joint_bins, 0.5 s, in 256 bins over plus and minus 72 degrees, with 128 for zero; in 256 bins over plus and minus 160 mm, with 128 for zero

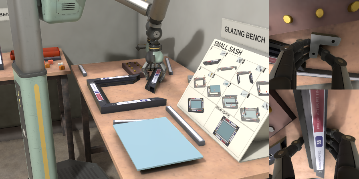R joints 91 23 -128 98 -53 -5 -155, 481 -143 18, 0 -1 -100, 75 -66 1, 49, tips 0 -35 144, 23 32 147, 0 32 146, -23 32 146. L joints 79 4 -110 61 -67 0 33, 574 25 19, 0 0 -100, 44 90 0, 16, tips 0 17 145, 23 -16 146, 0 -17 146, -23 -16 146. Torso joints 806. Base. Camera -388 -1460 548, 46 81 -35, 87 -50 -1

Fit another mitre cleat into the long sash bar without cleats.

128 128 128 128 128 128 128 68 128 128 128 128 128 128 128 128 128 128 128 128 136 131 130 137 123 131 121 2 128 126 127 128 130 127 128 130 127 128 130 127 128 128 128 128
